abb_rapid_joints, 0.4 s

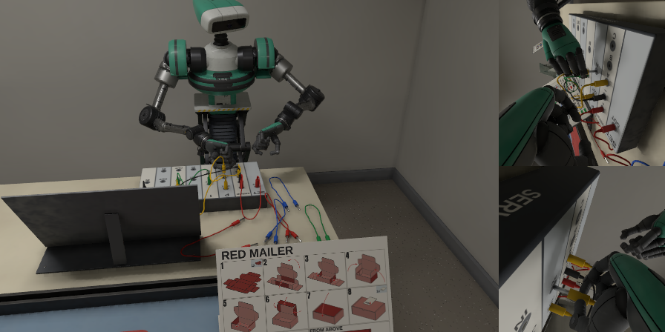R joints 33 27 -41 98 37 -27 -75, 614 -30 102, 93 2 -37, -2 100 1, 2, tips 18 34 107, 19 56 108, 6 45 62, -10 43 56, -22 42 51. L joints 48 43 -40 94 82 -49 -91, 615 133 152, 75 -12 -65, 16 99 0, 15, tips 17 -26 106, 17 -68 107, 7 -44 74, -10 -41 66, -21 -39 59. Torso joints 263. Base. Camera 2098 -107 924, -87 10 -48, 12 99 0
T_ROB_R: MoveAbsJ [32.8,27.3,-41.1,97.7,37.1,-27.2,-75.5], vmax, fine, tool0;
T_ROB_R: g_MoveTo 2.2;
T_ROB_R: Set_thumb [17.8,33.6,106.6];
T_ROB_R: Set_index [18.5,56.1,108.4];
T_ROB_R: Set_middle [6.3,45.5,62.5];
T_ROB_R: Set_ring [-10.1,43.0,55.9];
T_ROB_R: Set_little [-21.9,41.9,50.8];
T_ROB_L: MoveAbsJ [48.1,43.5,-39.9,94.3,82.4,-49.3,-91.4], vmax, fine, tool0;
T_ROB_L: g_MoveTo 15.1;
T_ROB_L: Set_thumb [17.2,-25.7,106.2];
T_ROB_L: Set_index [17.1,-68.0,107.4];
T_ROB_L: Set_middle [6.6,-43.6,73.6];
T_ROB_L: Set_ring [-10.3,-40.6,66.2];
T_ROB_L: Set_little [-21.3,-39.5,59.4];
Set_torso [263.4];
Set_base [0.0,0.0,0.0];

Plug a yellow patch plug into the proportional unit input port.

T_ROB_R: MoveAbsJ [35.4,27.3,-41.6,96.8,41.2,-32.8,-73.6], vmax, fine, tool0;
T_ROB_R: g_MoveTo 0.2;
T_ROB_R: Set_thumb [18.8,49.6,97.6];
T_ROB_R: Set_index [22.6,39.1,95.9];
T_ROB_R: Set_middle [6.3,45.1,62.9];
T_ROB_R: Set_ring [-10.2,43.3,55.7];
T_ROB_R: Set_little [-21.5,41.9,50.7];
T_ROB_L: g_MoveTo 14.8;
T_ROB_L: Set_thumb [17.2,-25.8,106.1];
T_ROB_L: Set_middle [6.6,-43.6,73.7];
T_ROB_L: Set_ring [-10.3,-40.7,66.4];
T_ROB_L: Set_little [-20.9,-39.5,59.4];
